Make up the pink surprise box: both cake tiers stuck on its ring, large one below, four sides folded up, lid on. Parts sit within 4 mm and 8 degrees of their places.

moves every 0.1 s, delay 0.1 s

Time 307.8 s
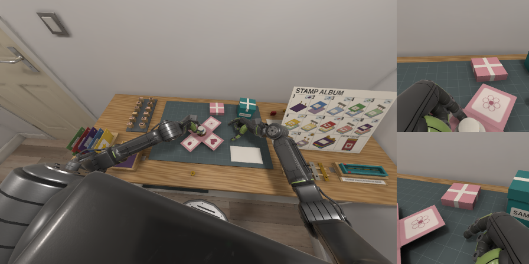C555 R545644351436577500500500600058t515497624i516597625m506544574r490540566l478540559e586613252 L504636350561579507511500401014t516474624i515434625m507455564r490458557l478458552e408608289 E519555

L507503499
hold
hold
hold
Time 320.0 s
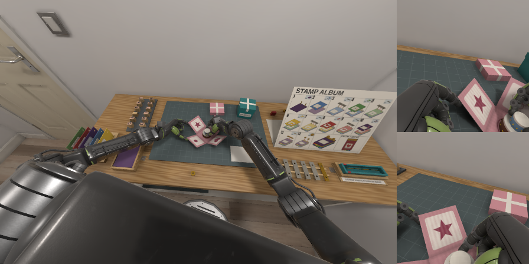C555 R514642351447585501501500600013t516527624i515566625m506545563r490542556l478541551e575614259 L486642352582557498497500400057t515503625i515404625m507457574r490460566l479461560e390595282 E519555

L515485498500500500500
L518486498500500503500
L520487499500500505500i500499501
L521489499500500505500
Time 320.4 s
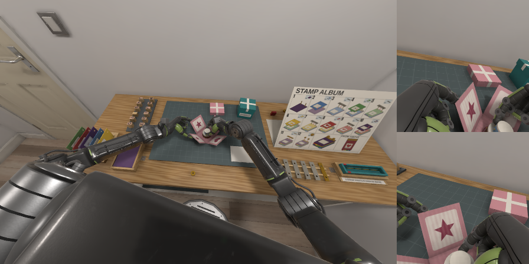C555 R514642351447585500501500600013t516527624i515566625m506545563r490542556l478541551e575614259 L493637351582557498497500400058t515503624i515403625m507457574r490460566l479461560e392597282 E519555

L521492499
Rt499512497r500501500 L520494498t500500501i500502500e512509507
L518495498t501500501
L515495499
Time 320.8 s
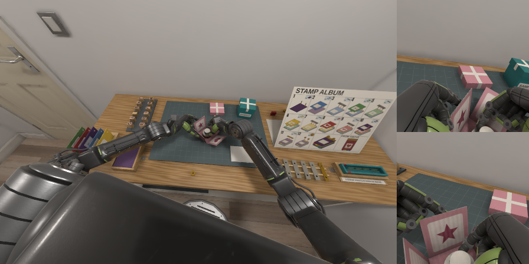C555 R513642351447585501501500600013t515527624i515566625m506545563r490543556l478541551e575614259 L501634351580560498497500400058t514503624i515404626m507457574r490460566l479461560e397601285 E519555

L512496499m499499500
L508497499
L501495499501500502500
L496491499501500505500
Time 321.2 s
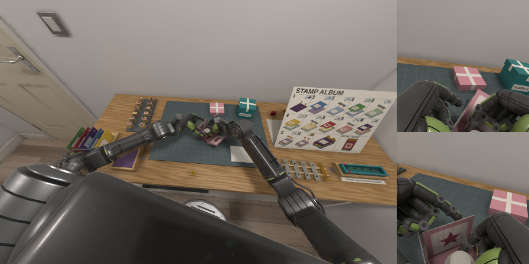C555 R513642351447585500501500600013t515527624i515566625m506545563r490543556l478541551e575614259 L505632351580560498497500400058t515503625i515404626m506456574r490460566l479461560e401604287 E519555

L494486499500500508500
L494483499500500510500
L497481499500500510500t500497500i500503500
L500482499500500509500t500492501i500507501m501500498r500500498l500499498
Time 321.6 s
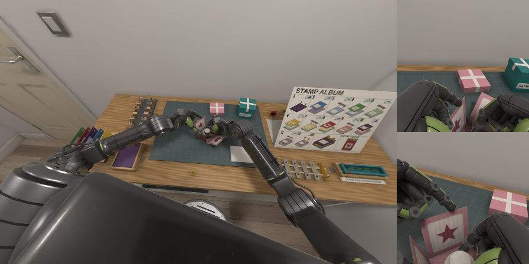C555 R513642351447585500501500600013t515527624i515566625m506545563r490543556l478541551e575614259 L502627351572569498497501400058t515503625i515404626m506456574r490460566l479461560e399600290 E519555

L501489499500500506500t500501500i500499500m501500500r500500501l501500500
Lt500503500r500500501
Li500496499r500500501l500500501
hold
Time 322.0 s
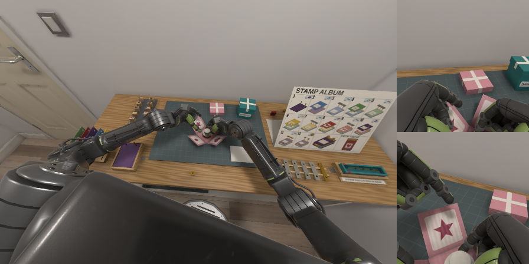C555 R513642351447585500501500600013t515527624i515566625m506545563r490543556l478541551e575614259 L502624351567574498497500400058t515502625i515404626m507456574r490460566l479461560e400598294 E519555

R501500499t500509498i502490498 L502498501t500507499i500493499
Rt500503499i501497499 L508492511500500502500t500509498i500490498
R500499499t500499500i500501500 L514487523500500503500
Rt500497500i500503500 L520487534500500505500t500504499
R501496499t500495500i500505500 L524489541501500506500
